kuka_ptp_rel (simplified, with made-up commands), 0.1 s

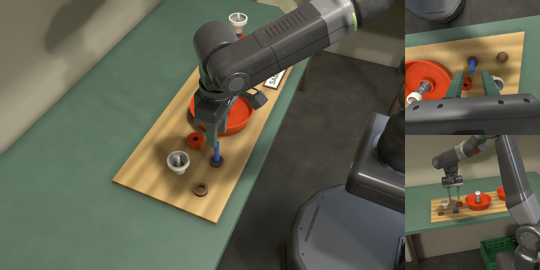R joints -43 32 81 0 67 43, 467 293 111, 0 0 -100, 0 100 0, 36. Torso joints 350. Camera 234 781 721, 32 -58 -75, -89 -46 -2

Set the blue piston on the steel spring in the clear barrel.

PTP_REL {A1 0.03, A2 0.71, A3 0.61, A4 0.00, A5 -1.32, A6 -0.03}
